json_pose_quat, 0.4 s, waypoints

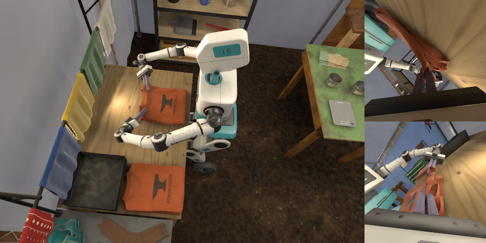R 481 -96 864, -30 95 -13, 64 10 -76, 4. L 481 71 865, -41 -89 -22, 63 -9 -77, 4. Base. Camera 237 864 2304, -1 -46 -89, -99 -8 6
{"right": {"position": [0.481, -0.096, 0.864], "rotation": [0.647, -0.660, -0.360, -0.127], "gripper": 0.004}, "left": {"position": [0.481, 0.071, 0.865], "rotation": [0.070, 0.403, 0.670, -0.619], "gripper": 0.004}, "base": [0.000, 0.000, 0.000]}

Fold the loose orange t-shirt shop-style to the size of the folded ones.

{"right": {"position": [0.486, -0.096, 0.865], "rotation": [0.643, -0.661, -0.363, -0.132], "gripper": 0.035}, "left": {"position": [0.486, 0.071, 0.867], "rotation": [0.076, 0.406, 0.672, -0.615], "gripper": 0.033}}
